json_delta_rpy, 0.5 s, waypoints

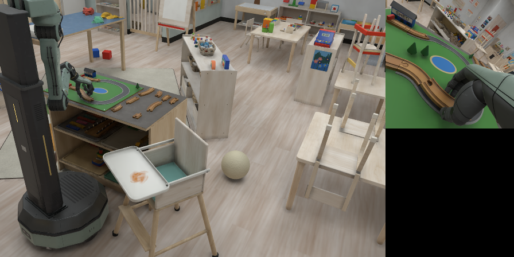R 403 203 40, 0 0 -100, 98 -19 0, 36, tips 19 26 149, 30 81 150, 8 81 150, -13 52 68. Base. Camera -897 -1673 1095, 70 49 -51, 60 -79 7

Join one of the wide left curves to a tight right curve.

{"arm": {"position": {"x": 0.2, "y": 1.0, "z": -2.0}, "grip": 0.17, "thumb": {"thumb_x": 0.9, "thumb_y": 11.1, "thumb_z": -2.0}, "index": {"index_x": -0.9, "index_y": -6.0, "index_z": -1.9}, "middle": {"middle_x": -0.3, "middle_y": -5.9, "middle_z": -2.0}, "ring": {"ring_x": 0.0, "ring_y": 0.1, "ring_z": 0.0}}}
